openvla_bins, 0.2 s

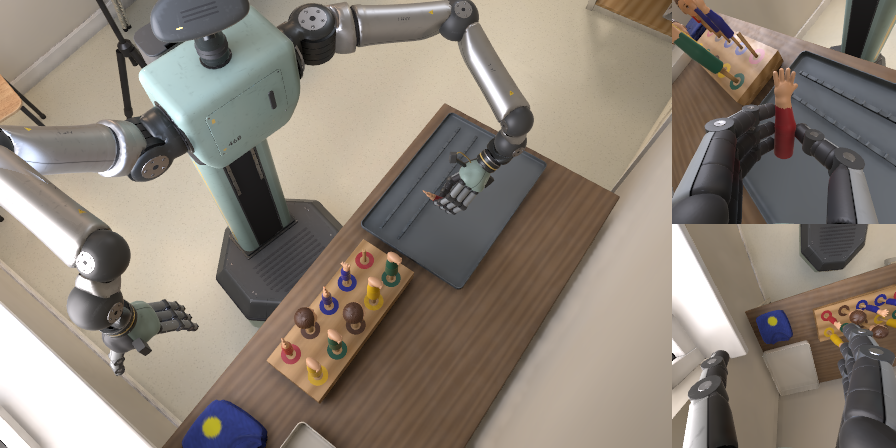R -339 219 1023, 6 43 90, 76 -60 24, 126, tips 0 -75 145, 23 74 147, 0 74 147, -23 74 147. L 289 -62 1485, -61 61 51, 1 -64 77, 19, tips 0 20 145, 23 -17 147, 0 -17 147, -23 -16 147. Base. Camera 1454, -6 -44 -90

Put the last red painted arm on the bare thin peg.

128 128 128 128 128 128 255 128 128 128 128 128 128 128 128 128 128 128 128 105 136 119 125 99 124 9 128 128 128 128 128 128 128 128 128 128 128 128 128 128 128
